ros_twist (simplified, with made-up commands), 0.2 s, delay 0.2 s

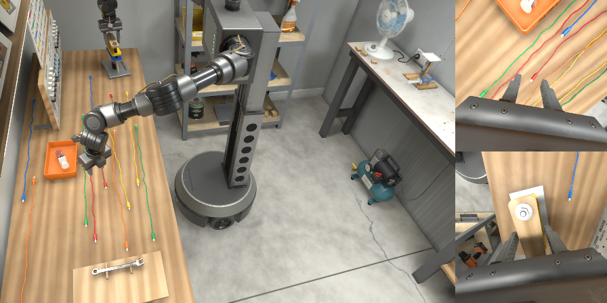R 575 -396 1032, 1 -1 -100, 96 27 0, 54. L 652 444 969, 13 -18 -97, -80 -60 0, 40. Base. Camera 466 1372 2050, -24 -64 -73, -97 22 12

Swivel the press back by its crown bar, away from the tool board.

right_twist: {linear: {x: -0.001, y: 0.000, z: 0.120}, angular: {x: 0.00, y: 0.00, z: 0.00}}
right_gripper: {position: 0.080}
left_twist: {linear: {x: 0.000, y: 0.000, z: 0.000}, angular: {x: 0.00, y: 0.00, z: 0.00}}
left_gripper: {position: 0.040}
cmd_vel: {linear: {x: 0.000, y: 0.000}, angular: {z: 0.00}}
